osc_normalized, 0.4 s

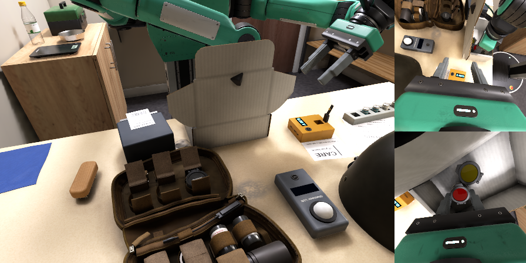R 583 42 35, 7 -3 -100, -33 -94 1, 46. L 674 183 180, 0 -71 -71, -100 0 0, 56. Base. Camera 1126 -191 406, -80 16 -58, 23 97 -5

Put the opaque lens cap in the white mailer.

[0.003, -0.001, 0.015, -0.004, 0.003, 0.000, -0.12, 0.000, 0.000, 0.000, 0.000, 0.000, 0.000, -0.03, 0.000, 0.000, 0.000]
